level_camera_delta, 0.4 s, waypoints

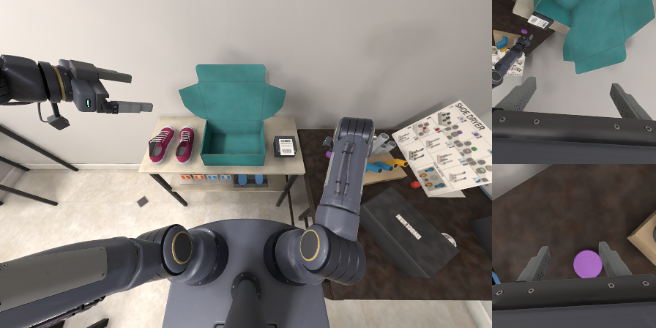R 512 791 599, 26 83 49, 88 0 -47, 72. L -280 264 372, 59 55 59, -63 -15 77, 110. Base. Head 0 59. Camera 848, 0 86 52, 100 0 0

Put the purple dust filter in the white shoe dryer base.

R499491456500504500500 L501500500 B500500500
